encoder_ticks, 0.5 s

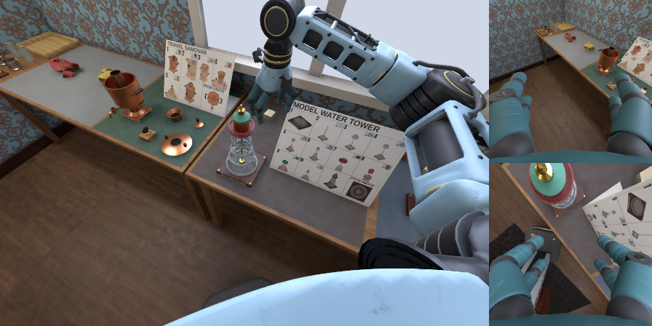R joints 85 45 -70 92 85 -106 124, 513 -225 372, 3 -2 -100, 21 -98 2, 69, tips 19 -43 131, 19 43 131, -19 43 131, -19 -43 131. L joints -10 51 51 127 56 -73 102, 470 500 509, 91 16 -38, 17 -99 0, 112, tips 19 66 131, 19 -66 131, -19 -66 131, -19 66 131. Torso joints 792. Base. Head -18 54. Camera 123 -22 723, 56 -18 -81, -31 -95 0
3014,2565,1247,3100,3016,845,3453,69,19,-43,131,19,43,131,-19,43,131,-19,-43,131,1940,2631,2628,3494,2682,1212,3204,112,19,66,131,19,-66,131,-19,-66,131,-19,66,131,792,0,0,2048,1843,2662

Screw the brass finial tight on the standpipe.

3037,2610,1218,3144,3053,852,3462,69,19,-43,131,19,43,131,-19,43,131,-19,-43,131,1941,2634,2627,3493,2682,1211,3206,112,19,66,131,19,-66,131,-19,-66,131,-19,66,131,791,0,0,2048,1843,2661
